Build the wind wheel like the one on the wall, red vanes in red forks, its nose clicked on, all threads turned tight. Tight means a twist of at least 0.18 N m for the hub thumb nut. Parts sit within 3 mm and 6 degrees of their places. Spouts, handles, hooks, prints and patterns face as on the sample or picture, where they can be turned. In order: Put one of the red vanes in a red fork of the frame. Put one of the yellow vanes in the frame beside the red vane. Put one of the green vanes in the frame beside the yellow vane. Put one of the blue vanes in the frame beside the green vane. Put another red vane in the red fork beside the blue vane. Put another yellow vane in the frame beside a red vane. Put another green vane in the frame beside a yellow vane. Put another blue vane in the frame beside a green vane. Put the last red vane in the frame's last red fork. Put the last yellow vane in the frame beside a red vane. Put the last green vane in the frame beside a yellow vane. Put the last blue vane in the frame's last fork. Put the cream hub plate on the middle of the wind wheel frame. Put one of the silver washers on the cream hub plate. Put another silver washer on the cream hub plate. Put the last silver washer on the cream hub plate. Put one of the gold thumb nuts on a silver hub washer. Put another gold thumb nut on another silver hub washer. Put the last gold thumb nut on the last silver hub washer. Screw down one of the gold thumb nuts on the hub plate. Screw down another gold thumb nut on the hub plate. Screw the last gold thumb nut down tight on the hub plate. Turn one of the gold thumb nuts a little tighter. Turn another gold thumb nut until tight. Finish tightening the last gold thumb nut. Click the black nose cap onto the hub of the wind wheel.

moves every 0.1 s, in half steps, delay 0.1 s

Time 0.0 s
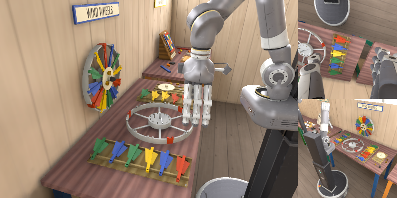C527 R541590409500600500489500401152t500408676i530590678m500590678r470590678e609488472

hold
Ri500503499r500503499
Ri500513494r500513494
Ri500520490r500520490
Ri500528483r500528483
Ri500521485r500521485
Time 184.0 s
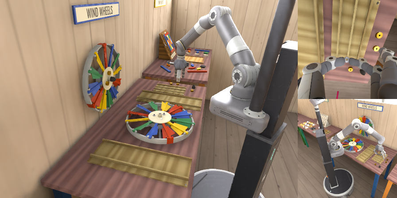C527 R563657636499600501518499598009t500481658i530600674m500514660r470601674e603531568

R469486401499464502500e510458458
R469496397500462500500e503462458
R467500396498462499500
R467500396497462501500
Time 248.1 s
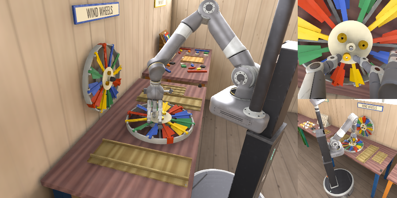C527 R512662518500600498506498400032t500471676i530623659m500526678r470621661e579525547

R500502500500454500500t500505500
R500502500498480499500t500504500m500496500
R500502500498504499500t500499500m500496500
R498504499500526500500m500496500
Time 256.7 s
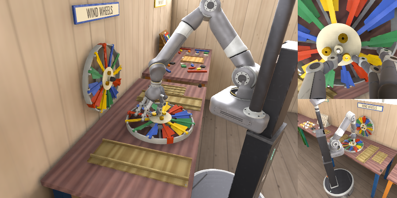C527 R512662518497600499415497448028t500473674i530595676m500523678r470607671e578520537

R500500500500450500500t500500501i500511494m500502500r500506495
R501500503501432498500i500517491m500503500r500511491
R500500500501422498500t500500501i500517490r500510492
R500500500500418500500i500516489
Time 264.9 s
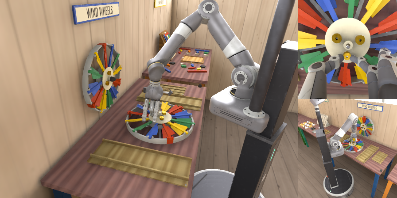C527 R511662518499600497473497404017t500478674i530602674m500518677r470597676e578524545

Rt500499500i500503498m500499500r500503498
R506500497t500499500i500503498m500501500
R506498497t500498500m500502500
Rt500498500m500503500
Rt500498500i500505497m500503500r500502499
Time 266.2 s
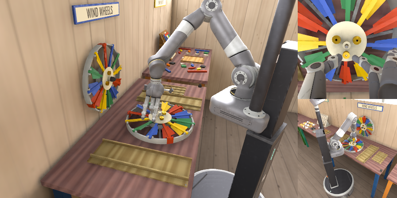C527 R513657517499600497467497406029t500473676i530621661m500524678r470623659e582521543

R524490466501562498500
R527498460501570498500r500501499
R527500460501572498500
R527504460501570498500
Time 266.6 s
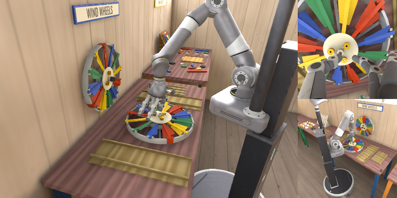C527 R517653510499600499430498429029t500473676i530622659m500525678r470624658e584514534

R526512462501566498500r500502498
R521524471501552498500
R514530480501534498500
R507528492500518500500
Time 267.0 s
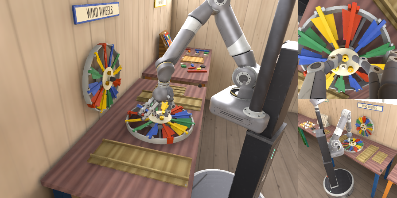C527 R523656502500600500404500470029t500473676i530622659m500525678r470623659e582511525

R503522499
R501512498
hold
R500500500
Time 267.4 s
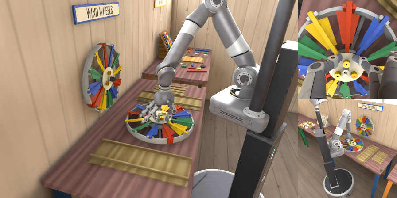C527 R524661500500600500402500478029t500473676i530622659m500525678r470623659e578513524

hold
hold
hold
R526500515
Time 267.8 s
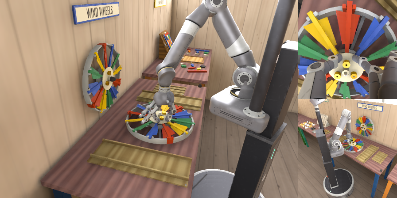C527 R524661500500600500402500478029t500473676i530622659m500525678r470623659e578513524

R545502530
R516500528
R480500523e494512519
R476502537m500494498
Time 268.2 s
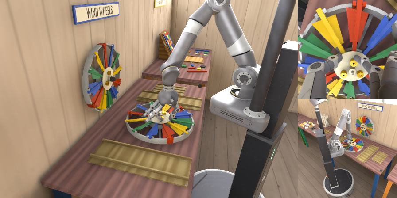C527 R529661504499600500403499477035t500473676i530622659m500530679r470623659e582512525

R490500545m500493498
R474500525m500491498
R449500496m500490498
R468500475m500496499
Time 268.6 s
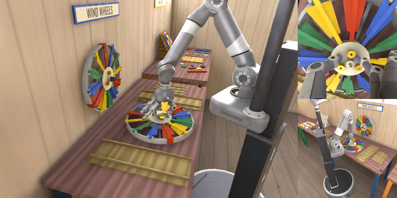C527 R523661511500600499402500478030t500473676i530622659m500526678r470623659e581514530

R503500463m500501500
R497500452t500504499
R478500458t500506499
R500500477t500508498m500502501
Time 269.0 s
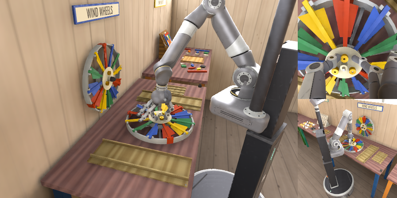C527 R520662503501600500402501478034t500466677i530622659m500524677r470623659e576516526

R537500496t500511498
R560500516t500508498
R554498526t500501500
R514500524t500498500
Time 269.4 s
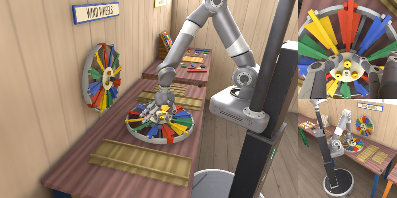C527 R526662502500600500402500478027t500475676i530622659m500525678r470623659e580513524

R480502523
R479502536m500493498
R490500545m500492498
R474500525m500491497
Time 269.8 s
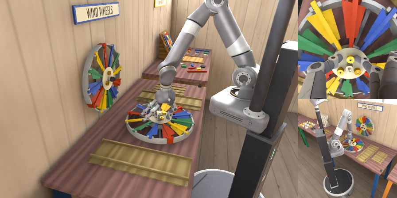C527 R525662507500600500403500477034t500473676i530623659m500531679r470623659e581513527

R452500495m500490497
R469502473m500497499
R501500462m500502501
R496498454
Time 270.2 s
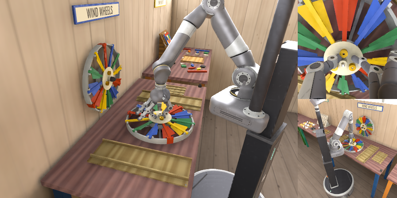C527 R519662509501600500402501478029t500469676i530623659m500522677r470623659e578515528

R478500458t500506499e481508489
R501500475t500508499e499500495
R537500496t500510498
R560500516t500509498
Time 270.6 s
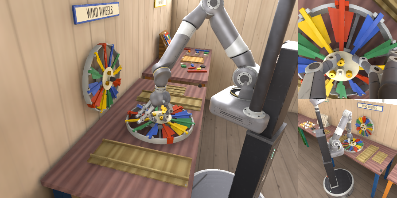C527 R519662501501600500402501478032t500469677i530623659m500524678r470623659e576515525

R554500526t500502499
R514500524t500499500
R480500523t500497501
R479502536m500493499
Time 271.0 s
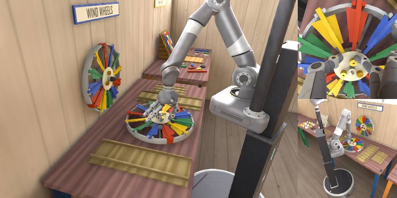C527 R528661504499600500403499477032t500475675i530623659m500530679r470623659e582512526

R491500543m500492499
R474500525m500491498
R451500497m500490498
R468502475m500497499
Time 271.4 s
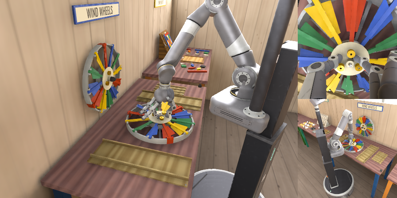C527 R523661511500600499402500478029t500473676i530623659m500526678r470623659e581514529

R503500463m500501500
R496498454t500504499m500503501
R478502458t500506498
R501502475t500508498
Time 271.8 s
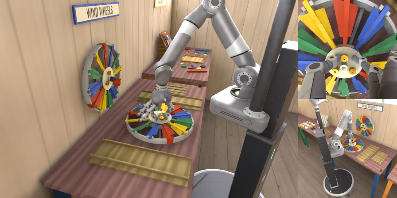C527 R520661504501600500402500478033t500467677i530623659m500523678r470623659e577515527

R537500496t500511498m500501500
R560498516t500508498
R554498526t500501500
R514500524
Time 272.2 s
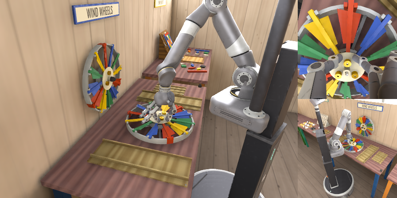C527 R526661502500600500402500478027t500475675i530623659m500525678r470623659e580513524

R480502523t500497501
R479502536m500493498
R491502543m500492498
R473500524m500491498
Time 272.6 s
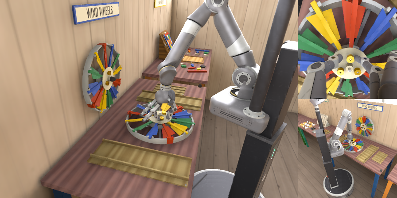C527 R525661507500600500403500477034t500473676i530623659m500531679r470623659e581513527

R451500497m500490498
R471500474m500497499e479512497
R503500463m500501500
R496500454t500504499m500503501
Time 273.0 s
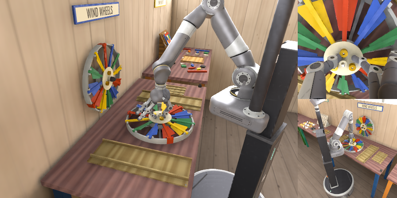C527 R519662509501600500402501478030t500469677i530623659m500522677r470623659e578515529

R478500458t500506499
R501500475t500508498
R533500494t500511497
R536500502t500508498
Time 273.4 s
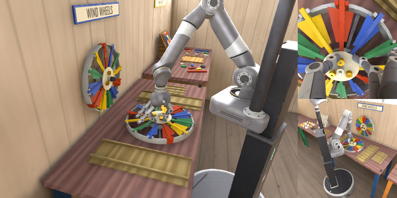C527 R519662501501600500402501478032t500469677i530623659m500525678r470623659e576515525

Rt500501500
Rt500498501
R500500500
hold
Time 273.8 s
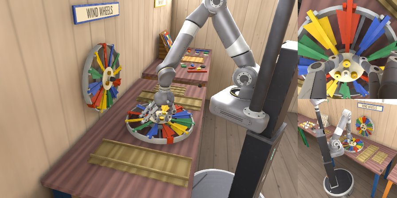C527 R524662501500600500402500478027t500474676i530623659m500525678r470623659e579514525

hold
hold
R527500513
R545500526
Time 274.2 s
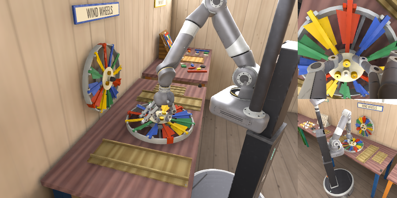C527 R524662501500600500402500478028t500473676i530623659m500525678r470623659e579514525

R516498525
R478500522m500497499
R476502537m500494498
R490500545m500493498
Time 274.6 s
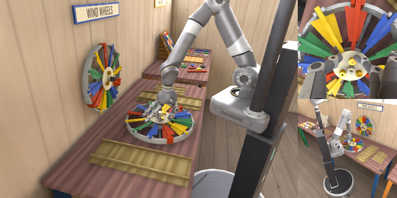C527 R527662505500600500403500477034t500473676i530623659m500530679r470623659e581512526

R474500525m500491498
R451500497m500489497
R468500475m500496499
R503500463m500501501
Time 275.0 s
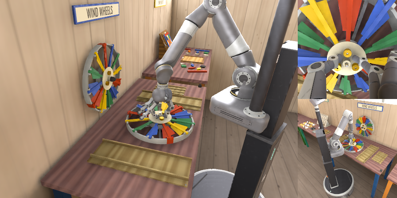C527 R520662510500600500402500478027t500473676i530623659m500523677r470623659e579515529

R497500452t500504499m500503501
R478502458t500506499
R501500475t500507498
R534498489t500511497
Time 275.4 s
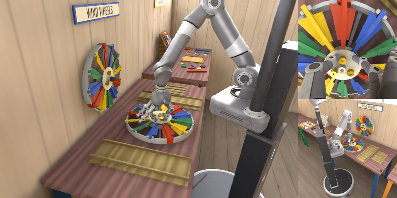C527 R519662502501600500402501478036t500465677i530623659m500525678r470623658e576516525

R535500499t500508498
R513500501t500501500
hold
Rt500498501
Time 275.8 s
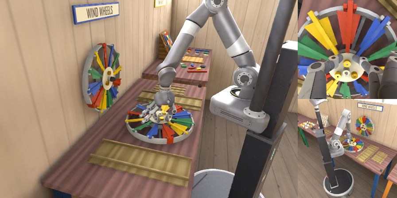C527 R524661501500600500402500478027t500475675i530623659m500525678r470623658e579513524

hold
hold
Rt500499500
hold
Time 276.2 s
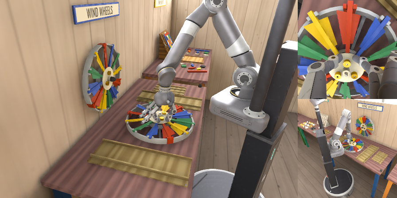C527 R524662501500600500402500478028t500474676i530623659m500525678r470623658e579513524

R502500501500496500500t500497500m500502500
R499500506500476500500e503504518
R497500514499454502500
R497500521499438502500
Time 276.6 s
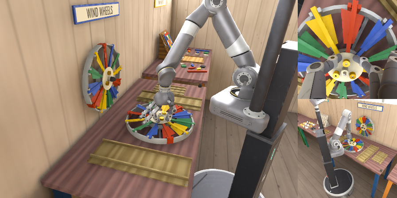C527 R524662502500600500408499460033t500471676i530623659m500527678r470623658e579514527

R497500521499430502500t500505500i500502498m500496500r500502498
R495502520499436502500m500495500
R495504518499446502500t500505500m500495500
R497502510499468502500t500499500i500502498m500495500r500502498
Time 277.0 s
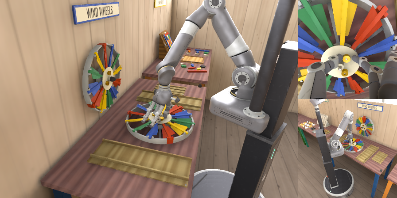C527 R523662506499600499434498425026t500474676i530622659m500523678r470623659e580516533

R498504503499494502500t500498500m500495500
R498504499500516500500t500505498i500502498m500491497r500502498
R500504500500532500500t500518494i500499501m500476489r500499501
R500502500500546500500t500528488i500496504m500462479r500495504
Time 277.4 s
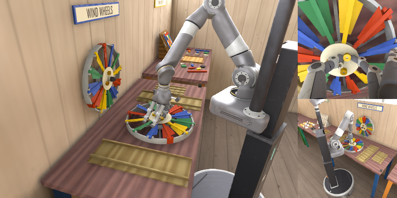C527 R523662507499600498435498424021t500475675i530622660m500520678r470622660e581516535

R500502500500552500500t500529487i500492506m500459477r500492506
R500502500500554500500t500528487i500491507m500459477r500491507
R500500500499554502500i500492506r500492506
R501502498499550502500i500492505r500492505
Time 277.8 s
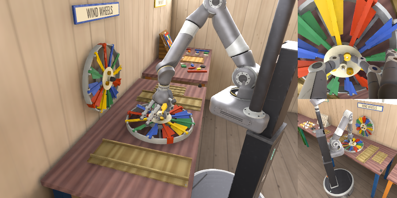C527 R522662507498600499411498454017t500478675i530613666m500519677r470613666e580515530

R504502493500540500500i500496503r500495503
R502502492500524500500i500496502r500496502
Ri500496502r500494503e500502504
Ri500498501r500494503
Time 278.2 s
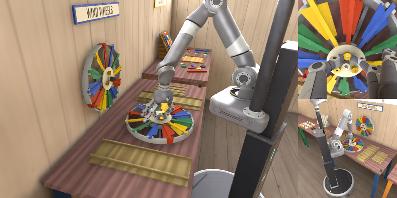C527 R522662508497600500403498475017t500478675i530606671m500519677r470606671e580514527

Ri500496502r500494503
Ri500495502r500494503
hold
Rt500521491i500498501m500468484
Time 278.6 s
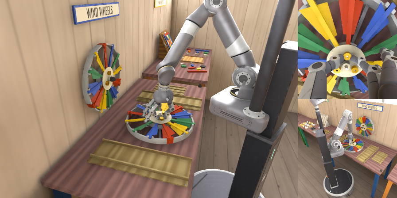C527 R522662508497600500403497475017t500478675i530600674m500519677r470597675e580514528

Rt500507498i500502499m500488496r500501499
Rt500499500i500503499m500501500r500503498
Rt500498500m500502500
R501502494t500497500m500503500r500502499
Rt500497500m500503500
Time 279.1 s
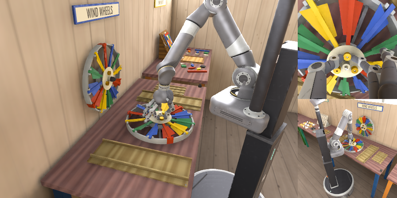C527 R523662507497600500403498476022t500476675i530603673m500521678r470599674e580514528

Rt500497500
Rt500497500
hold
R501500498
R500498500t500500502i500522484m500497501r500525483
Rt500501502m500496501
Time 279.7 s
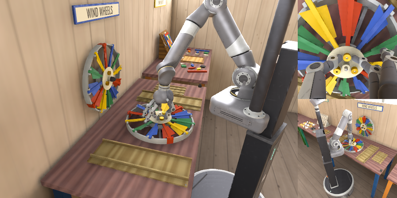C527 R523662507498600500403498476027t500473674i530603673m500524678r470600674e580514528

R500500500t500502501m500496500r500519486
Rt500504500m500494499
R500504500500502500500t500505500m500499500
R500504500500516500500t500505500
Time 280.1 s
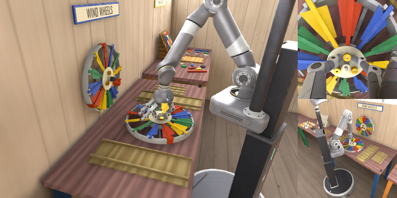C527 R523662507498600500403498476023t500474676i530624658m500521678r470624657e580514528

R500504500500532500500t500505498i500499500m500490496r500499501
R500504500499544502500t500515494i500496503m500472488r500494505
R500504500499550502500t500525488i500493506m500458477r500493506
R500502500500554500500t500528487i500492506m500456475r500492506
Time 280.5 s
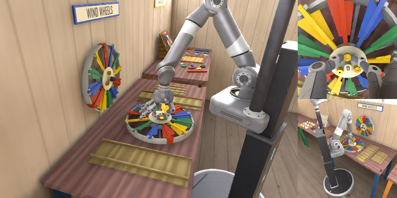C527 R523662507498600500400498497020t500477675i530622659m500520678r470623658e580513525

R499502497500554500500i500492506r500492506
R499502495499548502500i500492506r500492506
R499502497499538502500i500492505r500492505
R500502500500524500500i500492505r500492505
